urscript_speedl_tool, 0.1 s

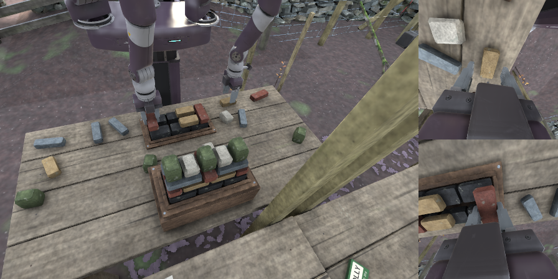R -182 628 570, 0 100 0, -93 0 -36, 39. L 154 657 781, -1 100 0, -42 0 91, 62. Base. Camera 1513, 7 79 61, 100 -8 0

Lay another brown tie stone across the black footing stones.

speedl(in_tool([0.000, -0.003, 0.046, 0.00, 0.00, 0.00]), a=5) # right
rq_move(176) # right
speedl(in_tool([-0.008, 0.006, 0.081, 0.00, 0.00, 0.00]), a=5) # left
rq_move(85) # left
set_base([0.000, 0.000, 0.00])
